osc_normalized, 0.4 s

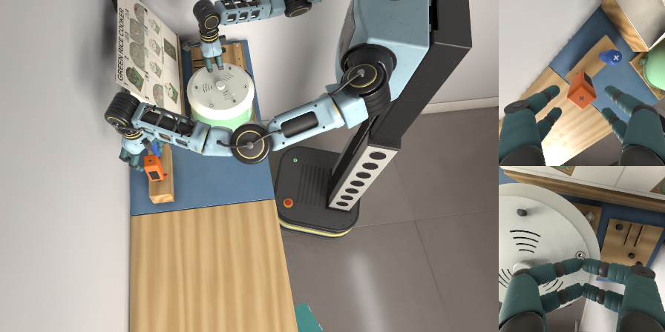R 520 -60 960, 0 0 -100, 48 -88 0, 0, tips 19 -8 110, 19 7 109, -19 6 108, -19 -6 108. L 604 360 1035, 0 0 -100, -44 -90 0, 62, tips 19 39 131, 19 -39 131, -19 -39 131, -19 39 131. Base. Camera 237 772 1971, 7 -42 -90, -98 -20 2

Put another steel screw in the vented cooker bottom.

[-0.014, 0.001, -0.004, 0.000, 0.000, 0.000, 1.00, 0.000, 0.000, 0.000, 0.000, 0.000, 0.000, 0.000, 0.000, 0.000, 0.000, 0.000, 0.000, 0.000, 0.000, 0.000, 0.000, 0.000, 0.000, -0.11, 0.000, 0.000, 0.000, 0.000, 0.000, 0.000, 0.000, 0.000, 0.000, 0.000, 0.000, 0.000, 0.000, 0.000, 0.000]
